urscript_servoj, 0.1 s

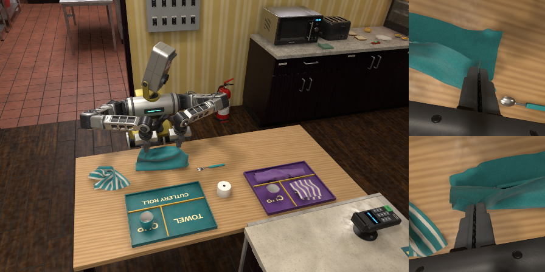R joints 113 28 -95 94 -55 100 -113, 379 -92 134, -28 0 -96, -1 100 0, 1. L joints 117 26 -101 93 129 -97 66, 378 81 133, -28 0 -96, 0 100 0, 2. Torso joints 289. Base. Camera 1707 -229 1178, -77 26 -58, 29 95 4
servoj([1.9705, 0.4944, -1.6654, 1.6435, -0.9536, 1.7529, -1.9718]) # right
rq_move(252) # right
servoj([2.0433, 0.4526, -1.7628, 1.6294, 2.2520, -1.6912, 1.1500]) # left
rq_move(251) # left
set_torso([0.289])
set_base([0.000, 0.000, 0.0000])

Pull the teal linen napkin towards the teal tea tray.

servoj([1.9705, 0.4919, -1.6643, 1.6361, -0.9558, 1.7564, -1.9755]) # right
rq_move(249) # right
servoj([2.0422, 0.4494, -1.7617, 1.6199, 2.2515, -1.6959, 1.1456]) # left
rq_move(248) # left
